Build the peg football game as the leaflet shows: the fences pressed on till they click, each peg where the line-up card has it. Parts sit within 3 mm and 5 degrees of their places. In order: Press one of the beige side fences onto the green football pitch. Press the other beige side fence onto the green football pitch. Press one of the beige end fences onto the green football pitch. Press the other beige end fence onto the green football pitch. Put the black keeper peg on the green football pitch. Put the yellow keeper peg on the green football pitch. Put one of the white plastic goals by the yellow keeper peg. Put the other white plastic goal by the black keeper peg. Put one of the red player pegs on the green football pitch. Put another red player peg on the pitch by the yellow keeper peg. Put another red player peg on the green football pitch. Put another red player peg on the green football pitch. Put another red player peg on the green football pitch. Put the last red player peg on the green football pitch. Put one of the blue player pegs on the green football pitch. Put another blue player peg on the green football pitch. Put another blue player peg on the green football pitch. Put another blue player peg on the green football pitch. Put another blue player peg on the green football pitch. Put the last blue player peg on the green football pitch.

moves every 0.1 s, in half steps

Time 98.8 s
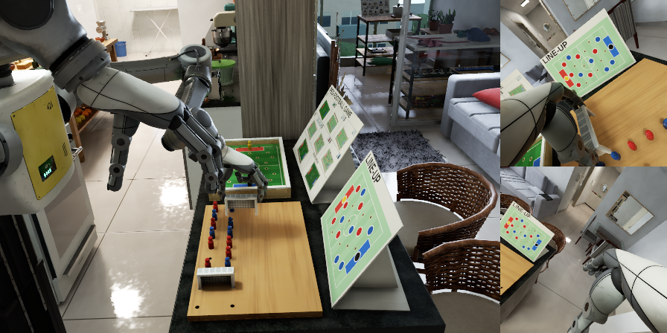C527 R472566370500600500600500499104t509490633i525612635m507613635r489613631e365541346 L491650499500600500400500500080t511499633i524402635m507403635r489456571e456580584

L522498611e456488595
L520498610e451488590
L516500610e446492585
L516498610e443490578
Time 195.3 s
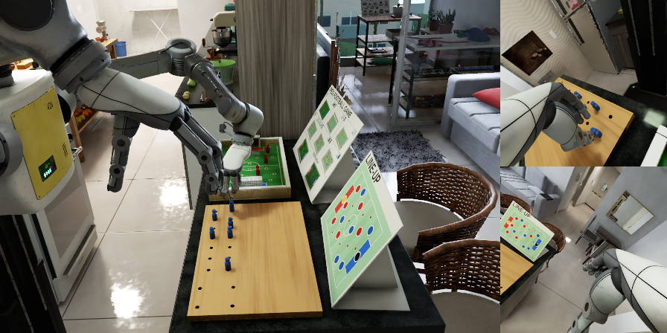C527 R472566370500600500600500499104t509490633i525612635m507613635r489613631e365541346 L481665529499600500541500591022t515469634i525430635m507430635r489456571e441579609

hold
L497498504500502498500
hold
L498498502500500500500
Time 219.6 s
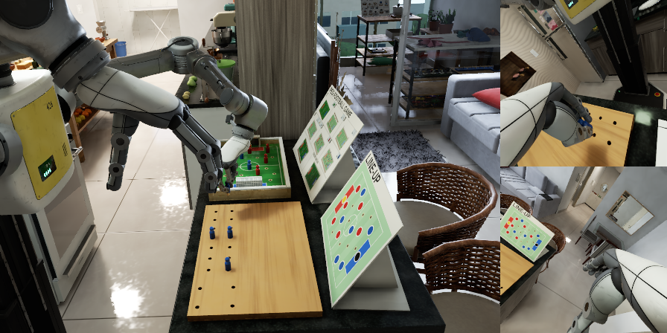C527 R472566371500600500600500499104t509490633i525612635m507613635r489613631e365541346 L479657529501600500563500578007t517461634i526439636m506436635r490455564e444577604

L488492606500486502500t500494498r499499498
L488498606500486500500t500494498e447488558
L488498606502488500500
L486498607502488500500t500493498m500503499
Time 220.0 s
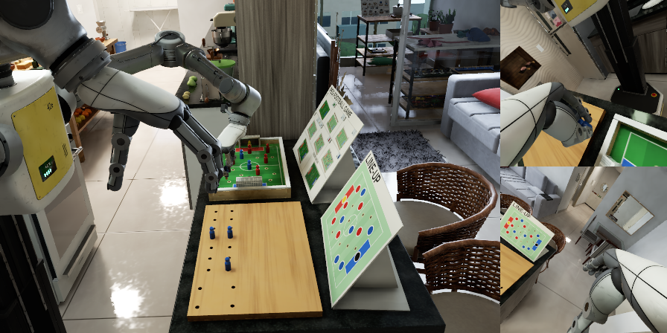C527 R472566370500600500600500499104t509490633i525612635m507613635r489613631e365541346 L477656552501600500555500584007t517461634i525439636m506437635r489454562e431574619

L486500607502488502500t500493498
L488504606500486502500t500493498e449494538
L489510604500486500500t500493498e455492531
L489520602502488500500t500493498
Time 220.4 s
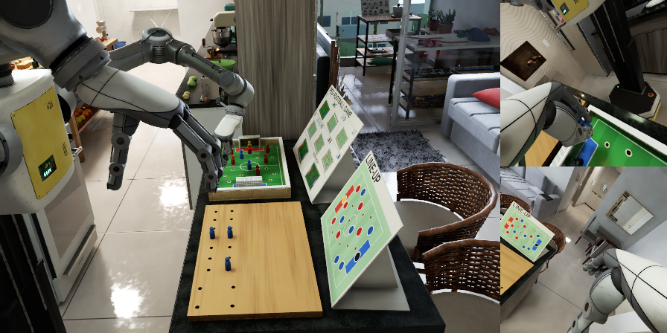C527 R472566371500600500600500499104t509490633i525612635m507613635r489613631e365541346 L474658575500600499546500589007t517461634i525439636m506437635r489454562e418572628

L490534586502490500500t500493498
L491546562502492500500t500493498
L494548538t500494498
L497544516t500494498
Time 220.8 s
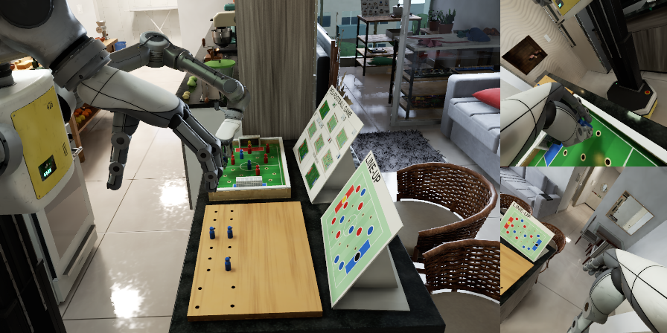C527 R472566371500600500600500499104t509490633i525612635m507613635r489613631e365541346 L473668587500600500542500591007t517461634i525439636m506437635r489454562e414576631

L497532504t500494498
Lt499494499
L498500500t499494499
Lt499493498
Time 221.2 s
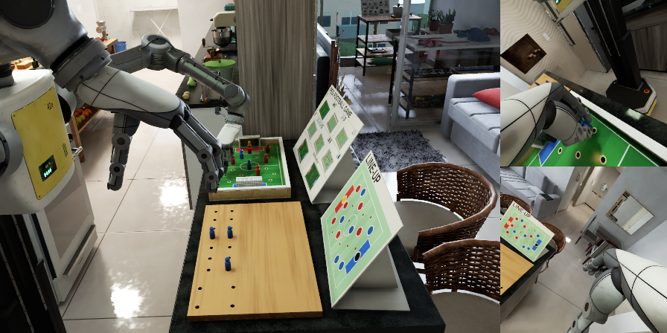C527 R472566371500600500600500499104t509490633i525612635m507613635r489613631e365541346 L473671587500600500542500591007t517461635i525439636m506437635r489454562e415578631

Lt499493498
L498500500t499493498
L496504499t499494498
L496510499t499494498
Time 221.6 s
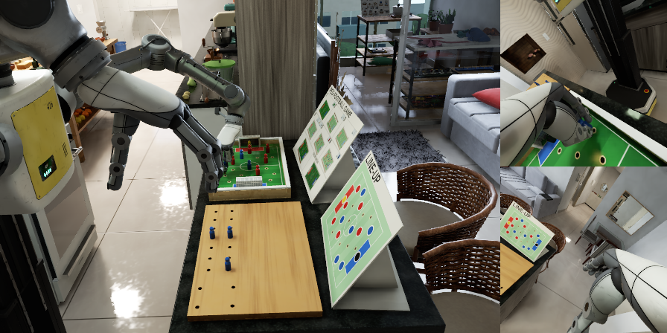C527 R472566371500600500600500499104t509490633i525612635m507613635r489613631e365541346 L473672587500600500542500591007t517461634i525439636m506437635r489454562e415579631

L496514499t499494498
L498516500t499494498
L498520502t499494498e509508494
L498516502t499494498e509504494
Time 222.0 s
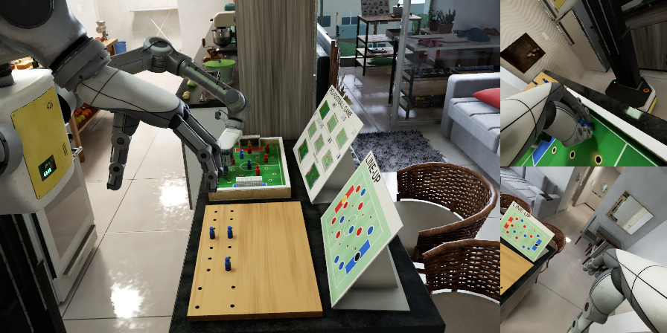C527 R472566371500600500600500499104t509490633i525612635m507613635r489613631e365541346 L473676587500600500542500591007t517461634i525439636m506437635r489454562e416580631

Lt499494498
Lt499494499
Lt499493498
Lt499493498
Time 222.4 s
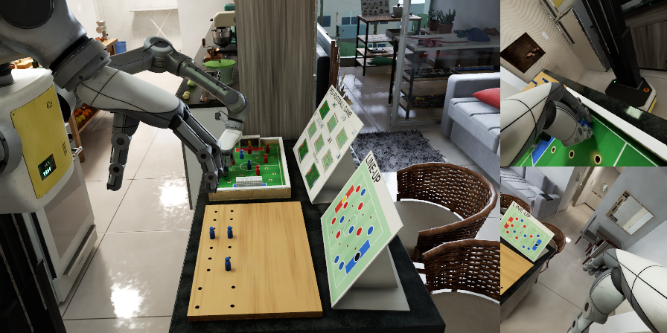C527 R472566371500600500600500499104t509490633i525612635m507613635r489613631e365541345 L473676587500600500542500591007t517461634i525439636m506437635r489454562e416580630

Lt499493498
Lt499495498i500502499m500502499
Lt500498500i500501500m500501500
Lt500501500i500499500m500499500
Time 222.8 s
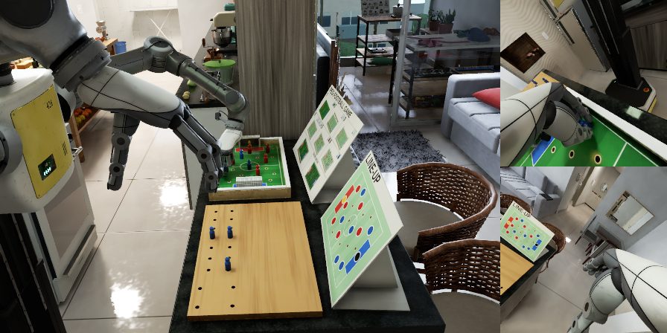C527 R472566371500600500600500499104t509490633i525612635m507613635r489613631e365541346 L473676587500600500542500591008t516462635i526439636m506437635r489454562e416580630

hold
Lt500501500i500499500m500499500
Lt500501500i500499500m500499500
Lt500503500i500497500m500497500
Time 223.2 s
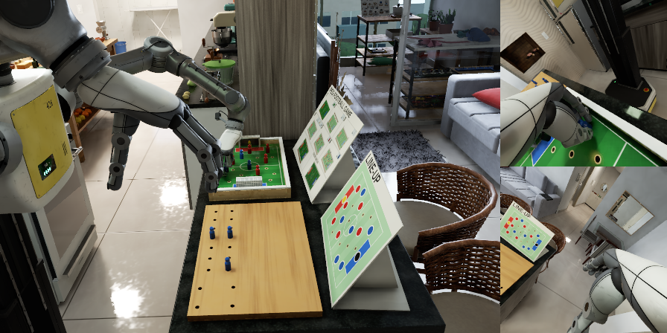C527 R472566371500600500600500499104t509490633i525612635m507613635r489613631e365541346 L473676587500600500542500591011t516463635i526437636m506435635r489454562e416580630

Lt499506500i500492500m500494500r500501503
Li500493500r500501505
Li500496500m500498500r500501506
Lr501501505
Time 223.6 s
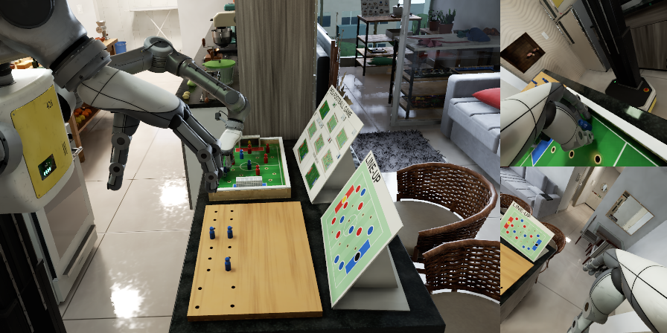C527 R472566371500600500600500499104t509490633i525612635m507613635r489613631e365541346 L473676587500600500542500591022t515469635i526430636m506430635r489456568e416580630

Lr501501504
L498494500
L498468498
L498440491500498500500
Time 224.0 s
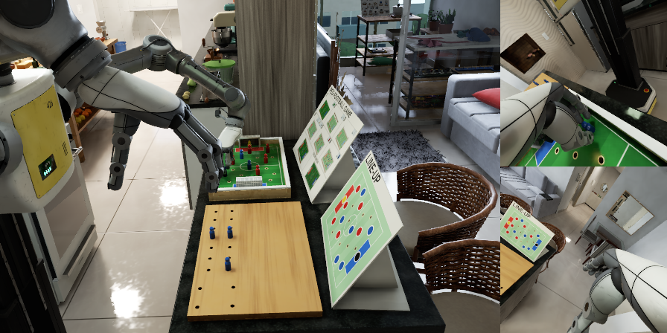C527 R472566371500600500600500499104t509490633i525612635m507613635r489613631e365541346 L473672587500600500542500591023t515469635i526430636m506430635r490456571e416579631

L499430465500492500500
L502436433500488500500
L506454411500486500500e522478484
L509472400498484500500
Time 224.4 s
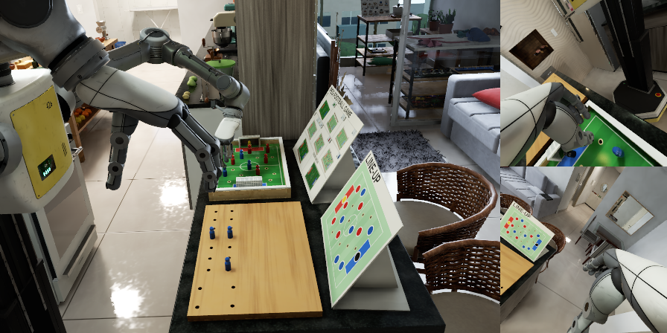C527 R472566371500600500600500499104t509490633i525612635m507613635r489613631e365541346 L474660571500600501533499594023t515469635i526430636m506430635r490456571e416573630

L508486393498482500500
L506494391498482500500
L506498393498482500500e546498467
L506500393498482500500e551496460
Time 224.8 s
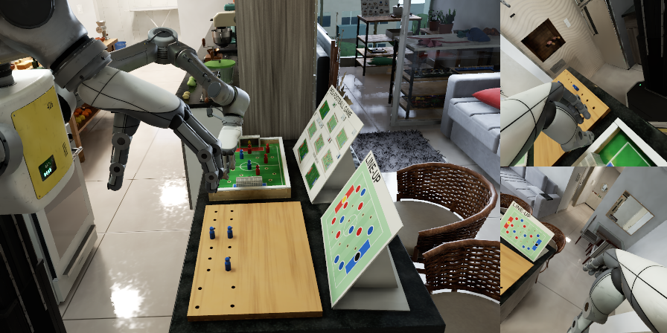C527 R472566371500600500600500499104t509490633i525612635m507613635r489613631e365541346 L476659548499600501520499598023t515469635i526430636m506430635r490456571e424572624

L506498391498482498500e552496456
L506498391498482498500e553498452
L506500393498482498500e554496446
L506502393498482498500e556492438
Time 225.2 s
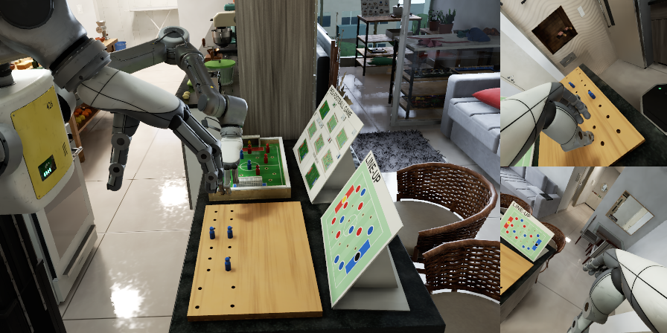C527 R472566370500600500600500499104t509490633i525612635m507613635r489613631e365541346 L478659524499600501506499600023t515469635i526430636m506430635r490456571e436570614

L506504393498482498500e555488432
L505506397498482498500e554492426
L505512409498484498500e547500430
L504516423496488497500e539512439
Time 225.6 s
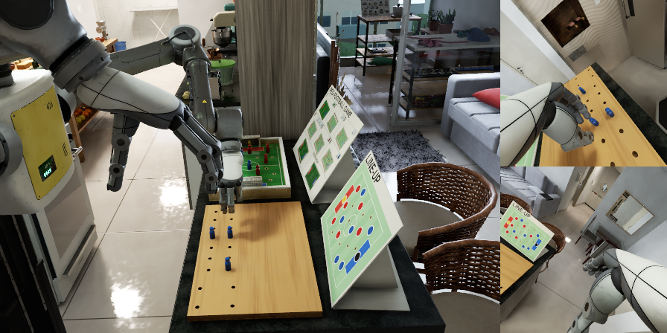C527 R472566370500600500600500499104t509490633i525612635m507613635r489613631e365541346 L480661502500600501494499600023t515469635i526430636m506430635r490456571e447568598

L501522447496492497500e527520457
L500526469498494498500
L500518488
hold
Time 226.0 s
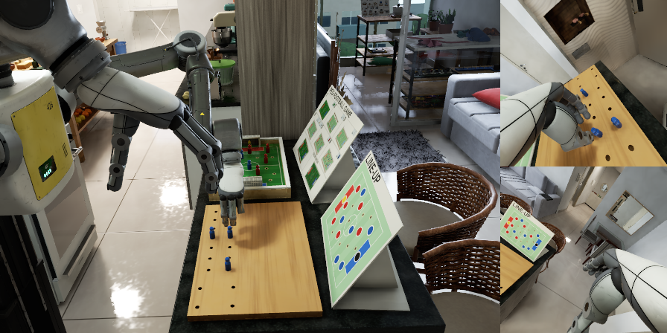C527 R472566370500600500600500499104t509490633i525612635m507613635r489613631e365541346 L481665495500600501490499600023t515469635i526430636m506430635r490456571e452571592

hold
hold
L495518503
L495538503
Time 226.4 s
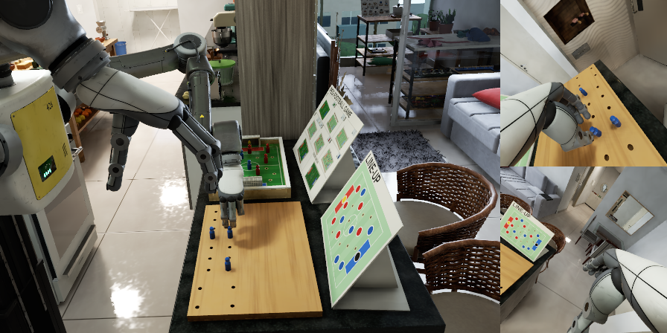C527 R472566370500600500600500499104t509490633i525612635m507613635r489613631e365541346 L481668495500600500490500600023t515469635i526430636m506430635r490456571e452573592

L497544504
L499540504
L497530504
L496518501498500500500
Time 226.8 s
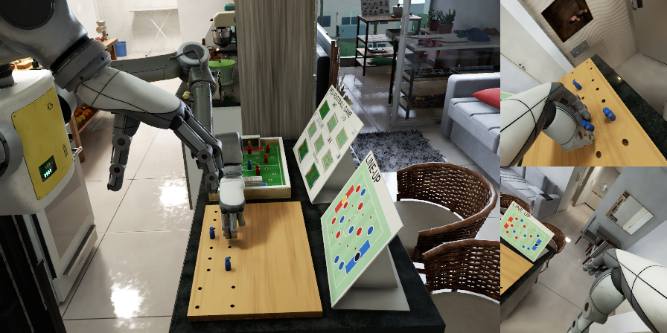C527 R472566370500600500600500499104t509490633i525612635m507613635r489613631e365541346 L481676496500600500490500600023t515469635i526430636m506430635r490456571e452580591

hold
L498500502
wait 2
Lt501497500i500502500m500502500
Lt501494500i500506500m500505500
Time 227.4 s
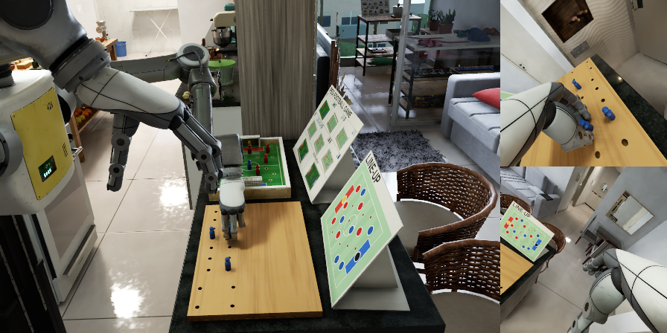C527 R472566370500600500600500499104t509490633i525612635m507613635r489613631e365541346 L481677495500600500490500600021t515468635i526431636m506431635r490456571e452581591

Lt501494500
Lt501494500i500506500m500505500
Lt501495500i500506500m500505500
Lt500499500i500502500m500505500
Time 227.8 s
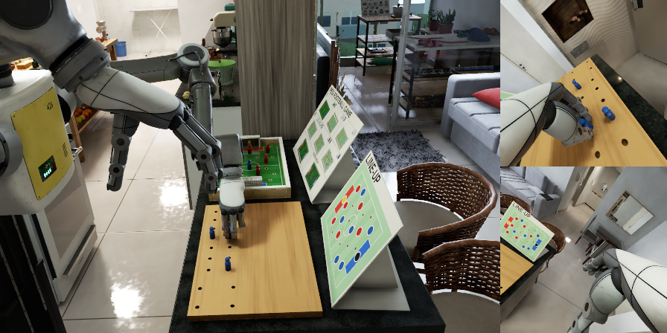C527 R472566370500600500600500499104t509490633i525612635m507613635r489613631e365541346 L481677496500600500490500600009t516462635i526437636m506437635r490456571e452581591

Lm500505500
Lt501495499i499504499m500501500
Lt501490497i499506498m500501498r500500499
Lr500500497
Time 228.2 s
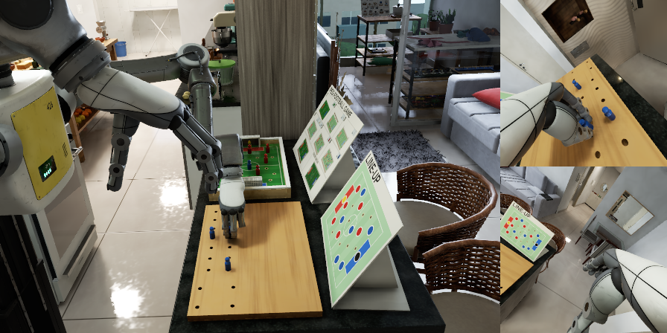C527 R472566370500600500600500499104t509490633i525612635m507613635r489613631e365541346 L481677496500600500490500600007t516462635i526438636m506439636r490456571e452581591

L496494501t501492498
L498468502t501493498r500500497
L500438508t501493498r500500497
L508422530m500502500r500499497
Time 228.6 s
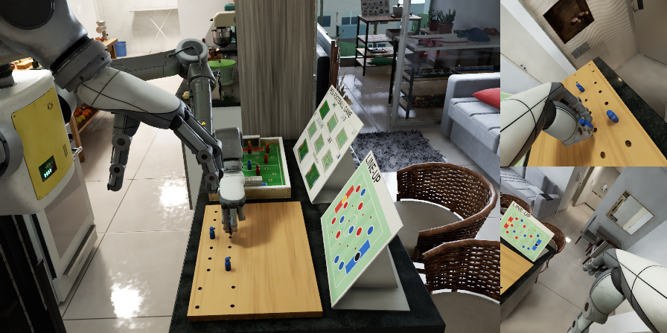C527 R472566370500600500600500499104t509490633i525612635m507613635r489613631e365541346 L482670496500600500490500600007t517461635i527438636m506439635r490456566e452576593

L517424555t501492498
L526444579t501491498i498506498m500503499r500499498
L533464597t501491497i498507498
L538482604t501491497r499499498e464510554
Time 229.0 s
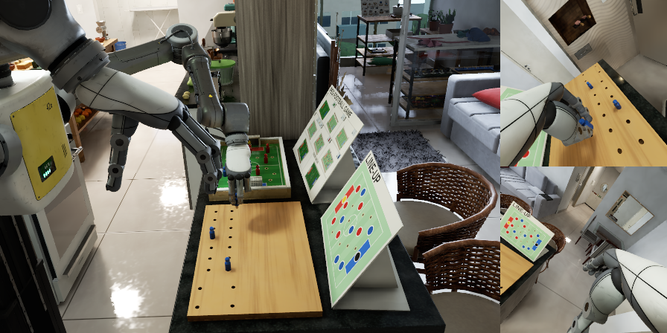C527 R472566370500600500600500499104t509490633i525612635m507613635r489613631e365541346 L487657512501600499490501600006t517461635i526438636m507439635r490455564e444568603

L539492606t501491497e468516546
L541496607t501491498e471522541
L540498604e475522534
L538498604
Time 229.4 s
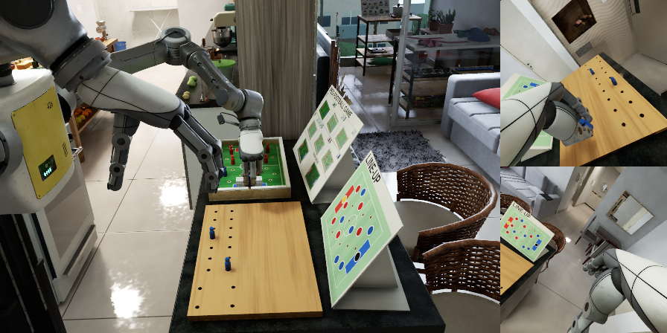C527 R472566370500600500600500499104t509490633i525612635m507613635r489613631e365541346 L497656534501600499490501600006t517461635i526438636m507439635r489454562e436571613

L540498604
L541502607
L540506604e496524507
L538514602e502522500
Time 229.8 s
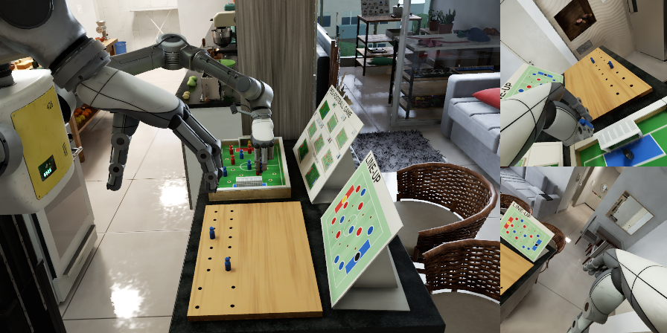C527 R472566371500600500600500499104t509490633i525612635m507613635r489613631e365541346 L506657557500600499490501600006t517461635i526438636m507439635r489454562e432576618

L535524595e511532494
L529540578t500491497r500500499e513538488
L520550553
L508550528
